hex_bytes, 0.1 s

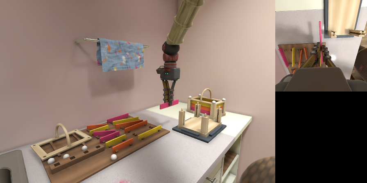R 164 194 745, -1 100 -1, 68 0 -73, 5. Base. Camera 351, 0 18 98, 100 1 0

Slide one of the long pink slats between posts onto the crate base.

9148807E9800800800FF4800800800
